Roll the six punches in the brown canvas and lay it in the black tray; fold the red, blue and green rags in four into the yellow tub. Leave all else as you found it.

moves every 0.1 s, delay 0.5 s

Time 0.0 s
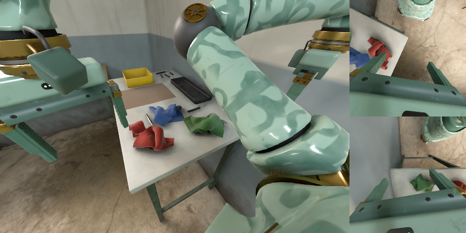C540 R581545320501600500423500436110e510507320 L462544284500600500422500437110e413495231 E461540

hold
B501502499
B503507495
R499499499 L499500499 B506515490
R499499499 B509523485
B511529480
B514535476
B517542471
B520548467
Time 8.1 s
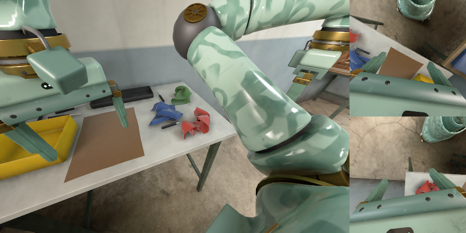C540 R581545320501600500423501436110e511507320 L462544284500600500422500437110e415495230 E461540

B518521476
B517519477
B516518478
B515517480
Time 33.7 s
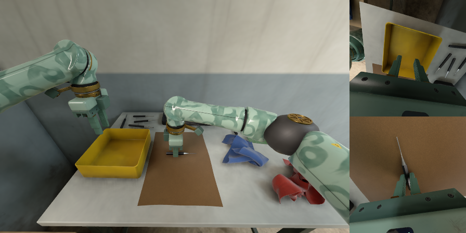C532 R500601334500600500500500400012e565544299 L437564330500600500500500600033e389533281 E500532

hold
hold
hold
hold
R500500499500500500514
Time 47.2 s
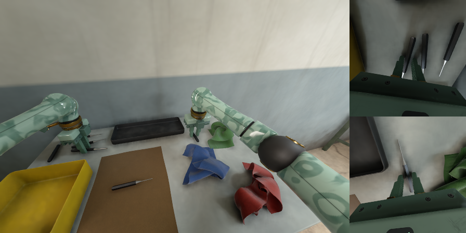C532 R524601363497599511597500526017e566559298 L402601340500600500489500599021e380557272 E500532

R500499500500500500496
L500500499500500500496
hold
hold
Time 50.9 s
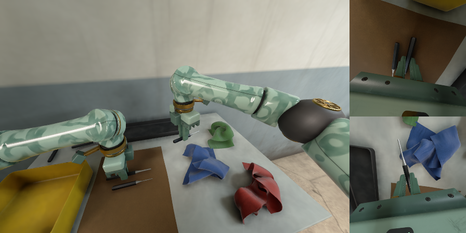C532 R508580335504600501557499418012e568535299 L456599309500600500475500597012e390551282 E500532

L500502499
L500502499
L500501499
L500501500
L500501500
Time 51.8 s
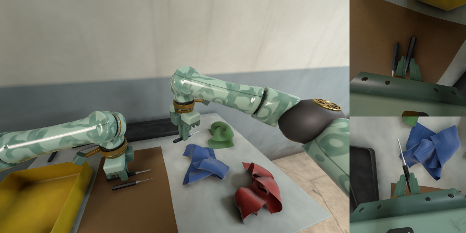C532 R508580335503600501557499418012e569535298 L456600309500600501475499597012e389552281 E500532

L500499499
hold
hold
hold
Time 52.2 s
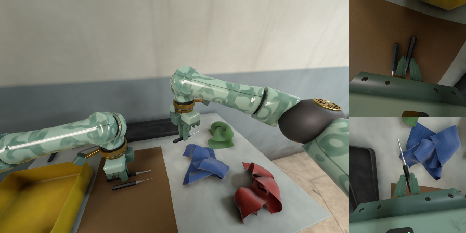C532 R508580335503600501557499418012e569535299 L456601309500600501475499597012e389552281 E500532

hold
hold
L500500500500500500510
L500499500500500500509
L500499499
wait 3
R496500497500501500500 L500493500
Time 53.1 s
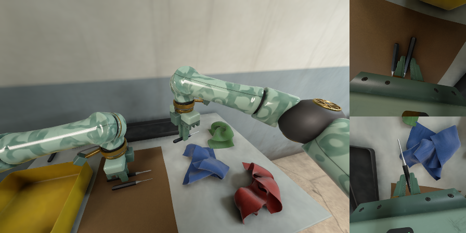C532 R508580335503600501557499418012e569535298 L456601309500600501475499597022e389552281 E500532

R492500495500503500500 L500486500
R486500492501505499500 L496479503
R480501488501506499500 L489475508500500500503
R475502486501508499500 L479474517
R472503484500509499500 L470475524
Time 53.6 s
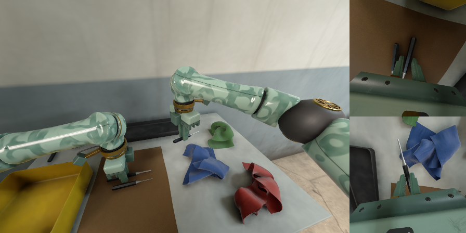C532 R508580335503600501557499418012e569535298 L456601309500600500475500597021e389552281 E500532

R472503483500508499500 L466477526
R472503482501508499500 L466477527500500500503
R472503481501507499500 L466479527500499500500
R472504481501505499500 L464483526501498501500
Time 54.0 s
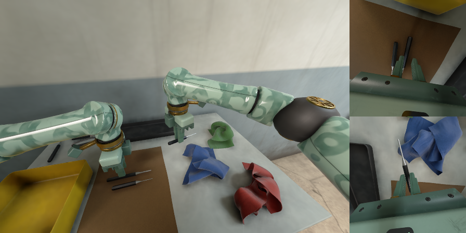C532 R503580332505600502551499414012e564533299 L454593311500600501475499597024e388547281 E500532

R472504481500504500500 L461491525502497501500
R473503481500504500500 L459498524503496501500
R474504481501504500500 L458503524503495501500
R474504480501504499500 L457505523503495501500
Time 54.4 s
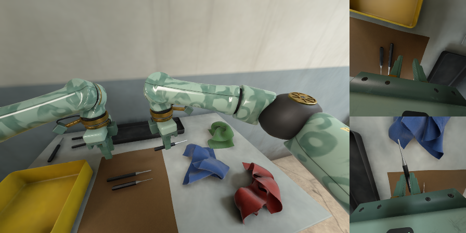C532 R491582326507600502540499408012e555531298 L441583322500600500475500597027e385542278 E500532

R473504480501504499500 L456506524503494501500
R473504480501503500500 L457507523503494502500
R475508483500503500500 L461510522503495502500
R478512486500502500500 L467514519503496501500
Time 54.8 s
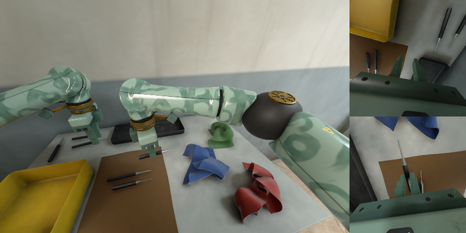C532 R479584318508600502533499406012e544530296 L424578333500600502471498596027e383541275 E500532

R482517490 L477522512501497501500
R486518494 L489528505
R491515497 L497526502499500500500
R495510498 L500518500
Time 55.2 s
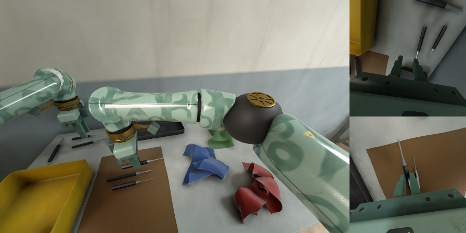C532 R467586309510599503528500404012e533530293 L406581343499600505463495593027e382544275 E500532

R498504499 L501509500
R499500499500501500500
R500499499
hold
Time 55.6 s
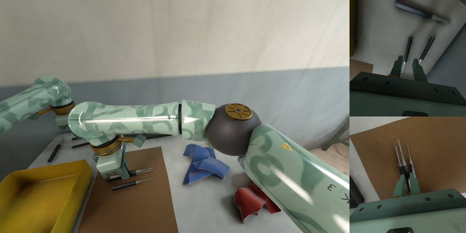C532 R459593305510599502526500403012e525534290 L395590349498600506460494591027e383549276 E500532

L500499499
hold
R500500499 L500502499500499500500
R500502499 L500508498499499500500
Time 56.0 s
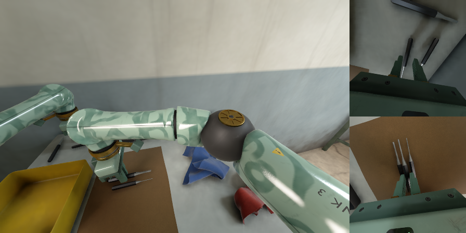C532 R457596305510599502526500403012e523536290 L395595349499600505460495591027e384551276 E500532

R500504500 L500512498
R500504500 L500513498499499500500
R501503499 L500509499499499500500
L501504499
L501501499
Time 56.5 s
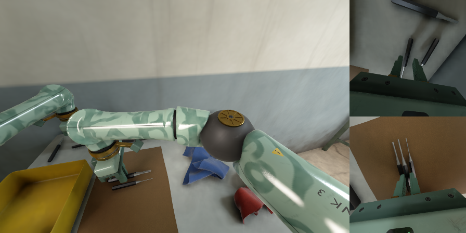C532 R457596305510599502525500403012e523536290 L395595349499600505459495591027e383552276 E500532

hold
hold
R500499500500500500510 L500499499500500500494
hold
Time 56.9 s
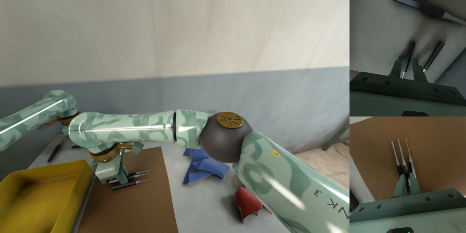C532 R457598305510599502525500403012e523537290 L395600349499600503458497591027e384554276 E500532

L500499500500500500494
hold
L501499500500500500494
hold
L500499499500500500496
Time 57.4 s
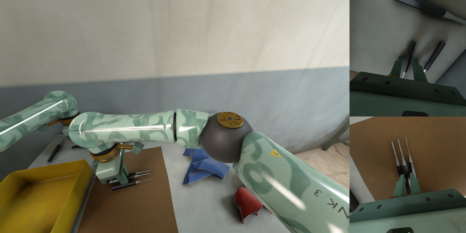C532 R457598305510599502525500403022e523537290 L395601349499600503458497591022e384554276 E500532

hold
L500499499501500500496
hold
L500499499500500500500
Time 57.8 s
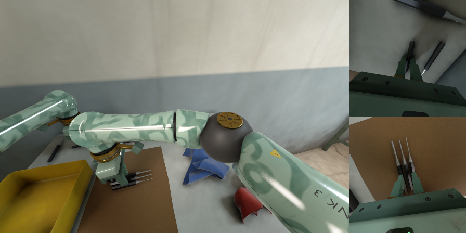C532 R457598305510599502525500403022e523537290 L395601349499600503458497591012e384554276 E500532

hold
L501499500
R500497499 L502496500
R500493499 L502491499500501500500
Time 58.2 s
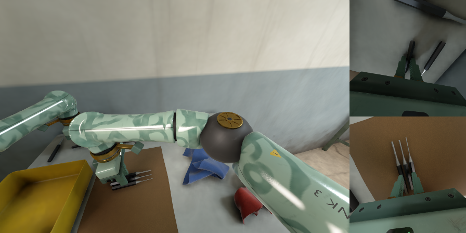C532 R457598305510599502525500403022e523537290 L395601349499600503458497591012e384554276 E500532

R501487499 L504482497
R503481500 L506473497500502500500
R509480504500500501504 L511468495500503500500
R517482509500500502500 L518468493500504500500
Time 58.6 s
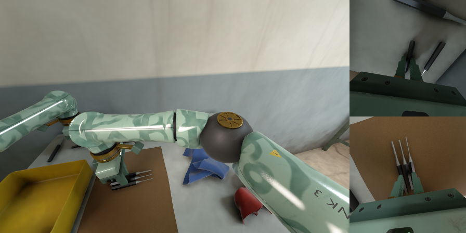C532 R457598305510599502525500403022e523537290 L395601349499600503458497591012e384554276 E500532

R524484511 L526475489499504500500
R527486513499500502500 L533483485499504500500
R528487514499500503504 L538489483499504499500
R528487513499500503500 L541493482498504499500
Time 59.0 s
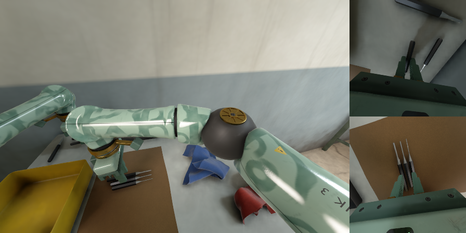C532 R458593305510599502525500403022e524534290 L397594348499600503460497592012e384551276 E500532

R528486513499500502500 L542494481498504499500
R528486513499500502500 L542493481498504499500
R528487513500500502504 L541495480498504499500
R529489514500500502500 L540497478499503500500
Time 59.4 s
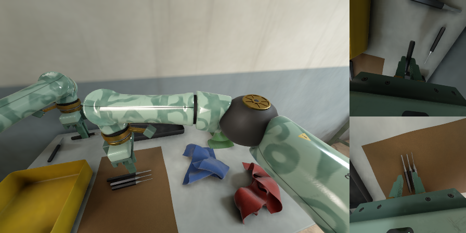C532 R467586309507600502525500403026e534530294 L407583344499600503465496594012e383546276 E500532

R529491515 L537501474499502500500e504500504
R529493515499500501500 L534505470
R529495515499500500503 L531508468499501499500
R529496515500500500500 L530508467
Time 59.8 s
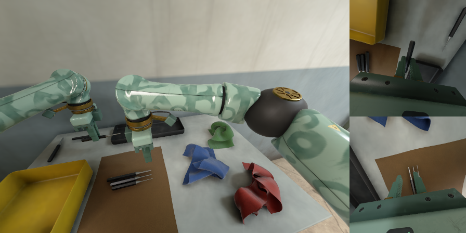C532 R479580315503600501525500403030e548528297 L424581336500600501471498596012e384543277 E500532

R529496515 L530509467
R531497516 L531510467
R529497515 L526513473
R525497513 L517519482
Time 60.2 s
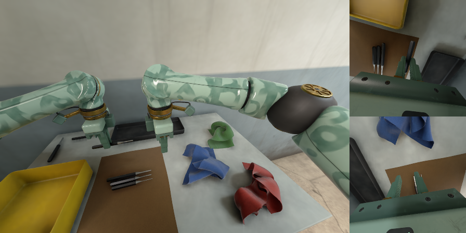C532 R491576322500600500525500403034e559527298 L440581325499600501474499597012e386542279 E500532

R519497510500500499503 L509521491
R514498508 L504518496
R508499504 L501511498
R504499501 L500504499
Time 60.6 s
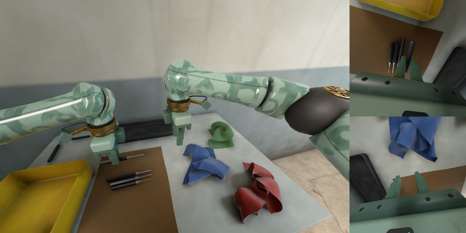C532 R504575329500600500526500403037e569528297 L452585312500600500475499597012e388542281 E500532

hold
hold
hold
hold
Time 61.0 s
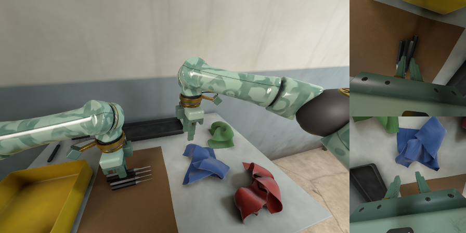C532 R513574334500600500526500403040e574529296 L457593307500600500475500597012e390546282 E500532

hold
L500500500
L500502500
L500503500
L500503500
L500503500
hold
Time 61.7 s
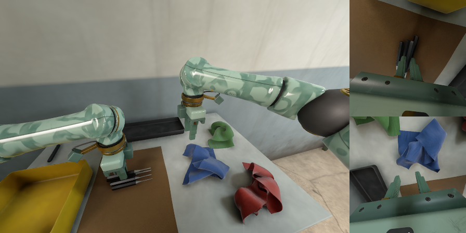C532 R513574334500600500526500403040e575529296 L457594307500600500475500597012e390547282 E500532

L500501499
L500501499
L500501500
L500501500
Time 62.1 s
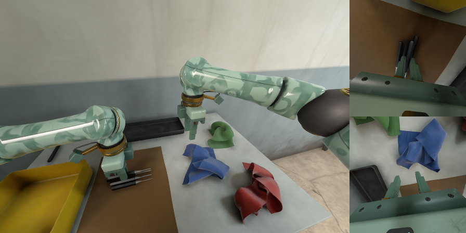C532 R513574334500600500526500403040e575529296 L457596307500600500475500597012e390548282 E500532

L500501499
L500501499
hold
L500501500
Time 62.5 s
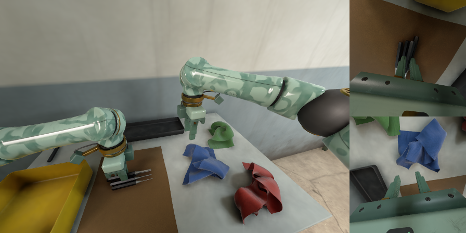C532 R513574334500600500526500403040e575529296 L457597307500600500475500597012e390549282 E500532

L500501499
L500499499
hold
hold
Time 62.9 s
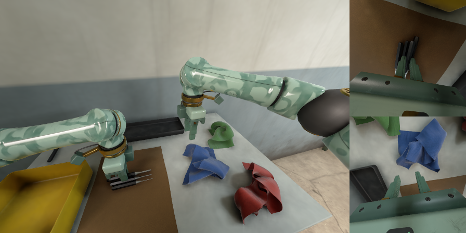C532 R513574334500600500526500403040e575529296 L457598307500600500475500597012e390549282 E500532

hold
hold
hold
L500500499500500500510
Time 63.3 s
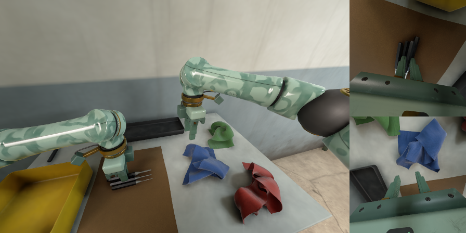C532 R513574334500600500526500403040e575529297 L457598307500600500475500597012e389550282 E500532

hold
hold
hold
hold
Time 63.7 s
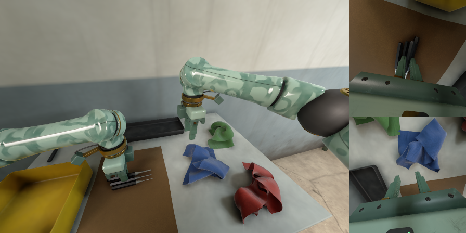C532 R513574334500600500526500403040e575529296 L457598307500600500475500597012e389550282 E500532

hold
hold
L500494500
L500487500500500500503
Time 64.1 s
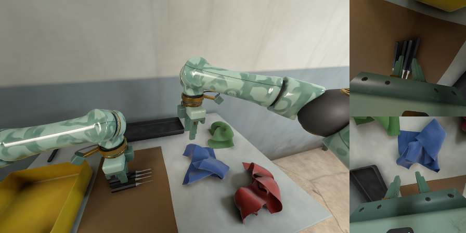C532 R513574334500600500526500403040e575529297 L457598307500600500475500597022e389550282 E500532

L497480503
L491476507
L481477515
L473480523500500500504
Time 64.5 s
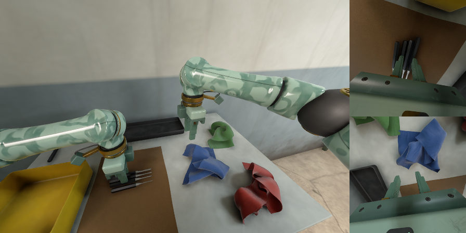C532 R513574334500600500526500403040e575529297 L457598307500600500475500597022e389550282 E500532

L469482526
L468482526
L468483526
L467484526
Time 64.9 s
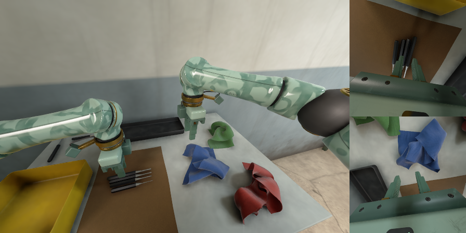C532 R513574334500600500526500403040e575529296 L455590309500600500475500597022e389545281 E500532

L466488526502500501500
L465493526503499501500
L463499525504499502500
L463503525505499502500
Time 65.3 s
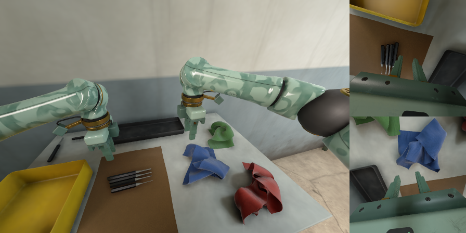C532 R513574334500600500526500403040e575529296 L443582319501600500475501597026e385541278 E500532

L462504525505499502500
L461504525505499502500
L461504525505499502500
L462504525505499501500
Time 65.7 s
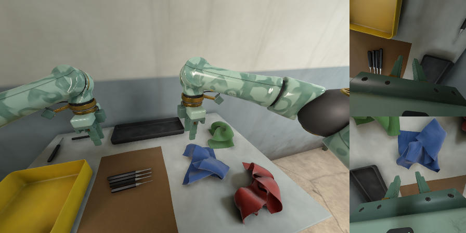C532 R513574334500600500526500403040e575529296 L428577331500600501474499597026e383540276 E500532

L462504525505499502500
L463505525505499502500
L466510523504499502500
L471515519503499501500
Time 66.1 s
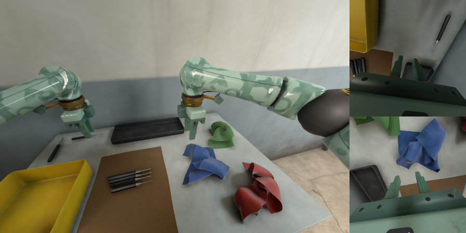C532 R513574334500600500526500403040e575529296 L412579342498600507473493596026e382543275 E500532

L479523514
L487527509500500501500
L493523505499500501500
L496515503
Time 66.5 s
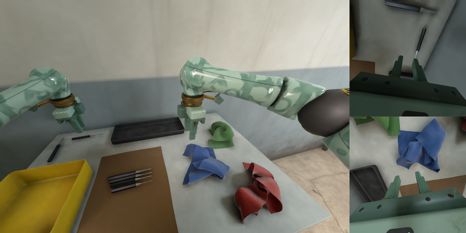C532 R513574334500600500526500403040e575529296 L395581353497599513472487595026e384546277 E500532

L499508501
hold
hold
hold
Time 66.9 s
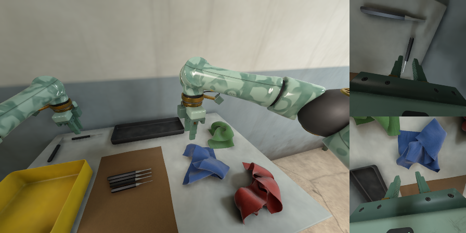C532 R513574334500600500526500403040e575529296 L386590359497599514471486595026e388550280 E500532

L500505500498500499500
L500511501496500499500
L501513502495500499500
L501512501496500499500
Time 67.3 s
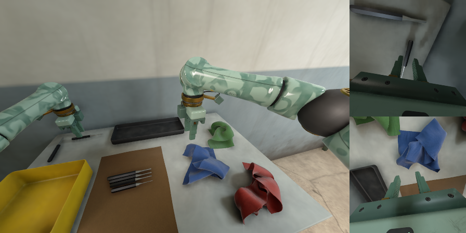C532 R513574334500600500526500403040e575529296 L385594360496599514471486595026e389551281 E500532

L501507500
L500502499
hold
hold
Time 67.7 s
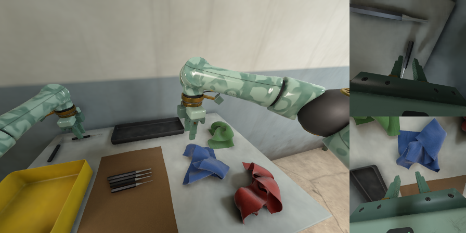C532 R513574334500600500526500403040e575529296 L385597361497599510471490595026e391552283 E500532

L500499500500500500494
hold
L500499499500500500494
hold
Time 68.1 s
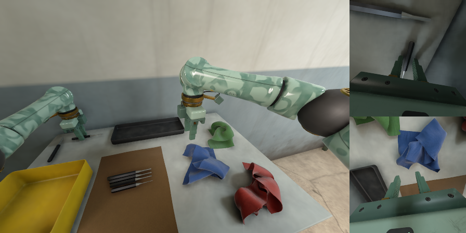C532 R513574334500600500526500403040e575529296 L385600361498600507471493595026e395552285 E500532

L500499499500500500495
hold
L501499500500500500496
hold
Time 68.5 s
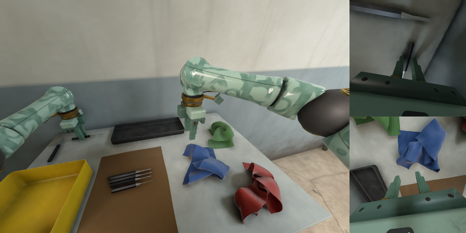C532 R513574334500600500526500403040e575529296 L385600361498600507471493595014e395552285 E500532

L500499499500500500496
hold
hold
L502494498
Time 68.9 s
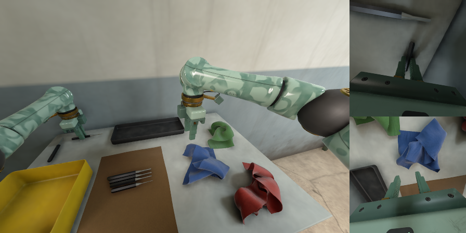C532 R513574334500600500526500403040e575529296 L385600361498600507471493595012e395552285 E500532

L503487496
L505477494502500500500
L508470491
L514469487501500500500
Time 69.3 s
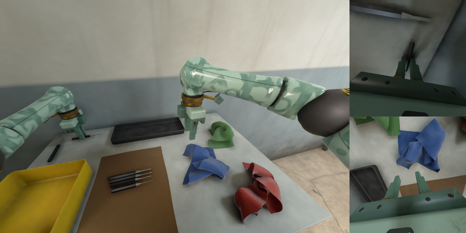C532 R513574334500600500526500403040e575529296 L385600361498600507471493595012e395552285 E500532

L521472484
L529480481499501500500
L536488479497501499500
L540493477
